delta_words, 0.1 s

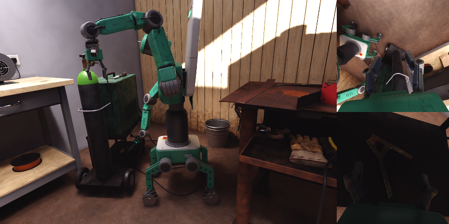R -431 913 1782, -70 71 11, 15 0 99, 116. L -362 110 997, 0 100 1, -83 0 -55, 58. Base. Camera 1068, -2 30 95, 100 6 0

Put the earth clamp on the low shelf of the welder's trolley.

R right 23 up 21 near 3 tipleft 1 L right 0 B500500500
